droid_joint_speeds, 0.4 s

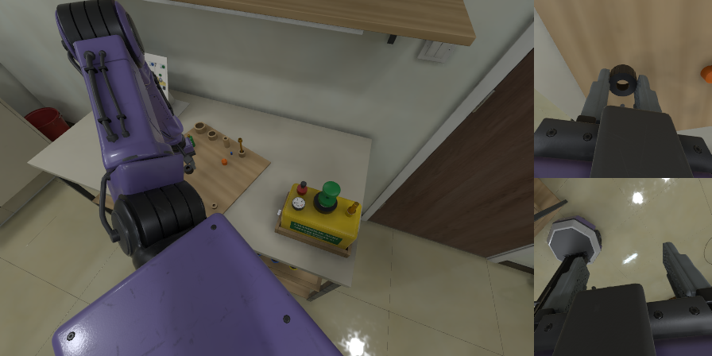R joints 153 6 -54 79 48 -95 -26, 416 -568 465, 0 0 -100, 0 -100 0, 94. L joints 153 53 -57 102 5 -24 12, 205 631 79, 0 0 -100, 97 -24 0, 33. Torso joints 824. Base. Head 48 56. Camera 97 54 748, 37 42 -83, 74 -67 0

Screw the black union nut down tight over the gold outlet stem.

[0.01, -0.01, 0.00, 0.01, 0.00, 0.00, 0.00, 0.00, -0.01, -0.67, 0.26, 0.62, 0.23, 0.09, 0.42, 0.70, 0.000, 0.000, 0.000, 0.000, 0.00, 0.00]
